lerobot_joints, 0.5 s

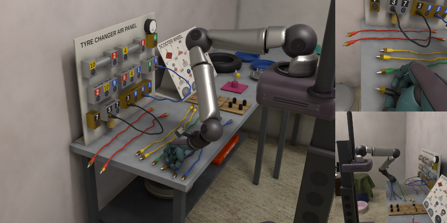R joints -10 96 44 106 35 -82 3, 396 294 810, 23 36 -91, 84 -54 0, 11, tips 17 28 106, 18 66 108, 6 43 74, -10 40 66, -22 39 60. Torso joints 843. Base. Camera -173 1310 1616, 44 -78 -45, -87 -50 1
{"j1.pos": -9.8, "j2.pos": 95.7, "j3.pos": 43.9, "j4.pos": 106.1, "j5.pos": 34.8, "j6.pos": -81.7, "j7.pos": 2.7, "grip.pos": 11, "thumb_x.pos": 17.4, "thumb_y.pos": 28.5, "thumb_z.pos": 106.1, "index_x.pos": 17.8, "index_y.pos": 65.6, "index_z.pos": 107.7, "middle_x.pos": 6.1, "middle_y.pos": 43.3, "middle_z.pos": 74.2, "ring_x.pos": -9.8, "ring_y.pos": 40.2, "ring_z.pos": 66.1, "little_x.pos": -21.5, "little_y.pos": 39.1, "little_z.pos": 59.6, "t1.pos": 843.5, "forward.pos": 0.0, "left.pos": 0.0, "turn_left.pos": 0.0}

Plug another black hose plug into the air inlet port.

{"j1.pos": -9.9, "j2.pos": 95.9, "j3.pos": 41.1, "j4.pos": 104.8, "j5.pos": 30.4, "j6.pos": -77.3, "j7.pos": 1.1, "grip.pos": 11, "thumb_x.pos": 17.4, "thumb_y.pos": 28.7, "thumb_z.pos": 106.1, "index_x.pos": 17.3, "index_y.pos": 66.0, "index_z.pos": 107.4, "middle_x.pos": 5.9, "middle_y.pos": 43.5, "middle_z.pos": 74.5, "ring_x.pos": -10.2, "ring_y.pos": 40.2, "ring_z.pos": 66.7, "little_x.pos": -21.1, "little_y.pos": 39.6, "little_z.pos": 59.4, "t1.pos": 843.3, "forward.pos": -0.1, "left.pos": 0.0, "turn_left.pos": 0.0}
